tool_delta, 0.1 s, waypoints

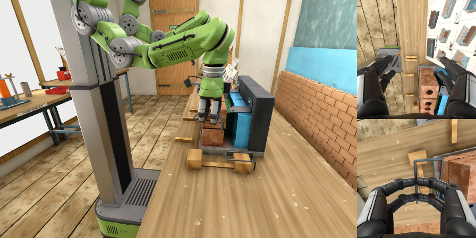R 94 238 516, -3 100 1, 35 0 94, 0, tips 18 -8 130, 18 7 131, -18 8 131, -18 -7 130. L 152 120 1192, 0 100 0, 98 0 -17, 98, tips 18 57 146, 18 -57 146, -18 -56 147, -18 57 146. Base. Camera 1167, -1 40 92, 100 3 0

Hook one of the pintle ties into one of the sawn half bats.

R487508478500496506500t500504498i500490494m500490494r500511494 L500500500500500500499t500500500i500500501m500500500r500500500 B500500500
